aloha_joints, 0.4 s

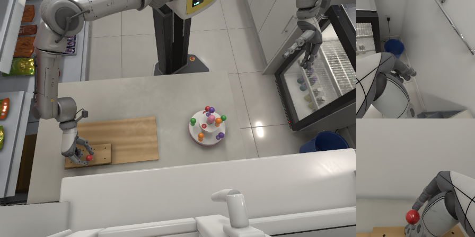R joints 52 108 -119 66 -107 -29 -90, 383 -858 86, 54 10 -84, 55 -79 26, 16, tips 15 27 134, 17 71 135, 7 47 80, -11 44 71. L joints 84 43 -50 99 -116 90 -40, 652 -11 340, 30 -69 -66, -60 -67 44, 104, tips 9 10 133, 25 -112 135, 6 -113 135, -11 -113 131. Torso joints 711. Base. Camera 727 -667 950, -27 24 -93, 63 78 2
[1.465, 0.756, -0.877, 1.736, -2.032, 1.564, -0.696, 1.00, 0.009, 0.010, 0.133, 0.025, -0.112, 0.135, 0.006, -0.113, 0.135, -0.011, -0.113, 0.131, 0.911, 1.881, -2.082, 1.159, -1.867, -0.511, -1.576, 0.15, 0.015, 0.027, 0.134, 0.017, 0.071, 0.135, 0.007, 0.047, 0.080, -0.011, 0.044, 0.071, 0.711, 0.000, 0.000, 0.000]

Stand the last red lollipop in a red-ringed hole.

[1.465, 0.756, -0.878, 1.735, -2.032, 1.564, -0.696, 1.00, 0.009, 0.010, 0.133, 0.025, -0.112, 0.135, 0.006, -0.113, 0.135, -0.011, -0.113, 0.131, 0.911, 1.881, -2.081, 1.159, -1.868, -0.510, -1.575, 0.00, 0.015, 0.031, 0.133, 0.017, 0.066, 0.135, 0.007, 0.047, 0.080, -0.011, 0.043, 0.071, 0.711, 0.000, 0.000, 0.000]
